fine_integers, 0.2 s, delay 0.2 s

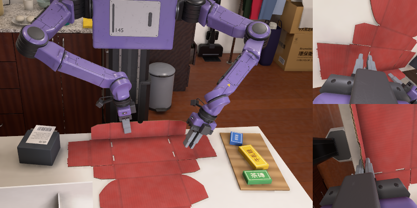R 341 -30 46, 0 17 -99, 100 6 1, 7. L 466 197 62, 3 -39 -92, 14 -91 39, 14. Base. Camera 1526 -122 873, -85 15 -51, 13 99 7
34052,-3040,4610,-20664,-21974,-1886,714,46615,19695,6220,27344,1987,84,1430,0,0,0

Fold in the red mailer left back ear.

33937,-3412,5237,-20287,-21184,-2812,35,51750,25265,6139,25549,578,167,32,2,0,-5
